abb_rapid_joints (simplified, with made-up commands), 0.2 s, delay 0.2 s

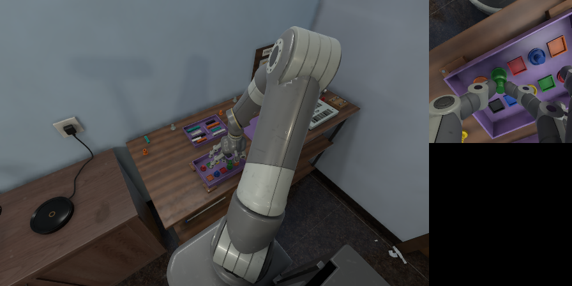R joints 59 33 26 123 -32 33 -84, 418 -253 65, 2 4 -100, 51 86 5, 7, tips 0 -17 176, 30 95 177, 0 14 178, -30 96 176. Torso joints 818. Base. Camera 4 114 843, 54 -36 -76, -55 -83 0
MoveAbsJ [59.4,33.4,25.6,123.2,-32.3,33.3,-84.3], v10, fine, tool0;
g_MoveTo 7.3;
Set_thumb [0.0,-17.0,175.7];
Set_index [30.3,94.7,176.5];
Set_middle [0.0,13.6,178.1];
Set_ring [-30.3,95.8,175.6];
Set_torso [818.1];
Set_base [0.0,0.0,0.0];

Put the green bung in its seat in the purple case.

MoveAbsJ [58.7,37.2,24.0,122.3,-32.8,30.4,-83.3], v80, fine, tool0;
g_MoveTo 0.0;
Set_thumb [0.0,-8.3,172.3];
Set_index [30.3,94.3,176.7];
Set_middle [0.0,-1.5,172.0];
Set_ring [-30.3,95.9,175.5];
